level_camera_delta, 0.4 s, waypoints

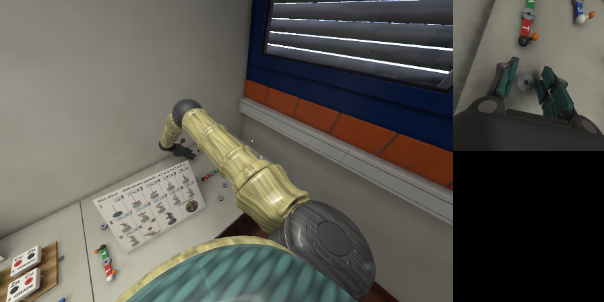R -272 809 828, 51 77 38, 59 1 -81, 46. Base. Head -42 43. Camera 840, 0 68 73, 100 0 0

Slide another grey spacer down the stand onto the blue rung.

R500499500500500500460
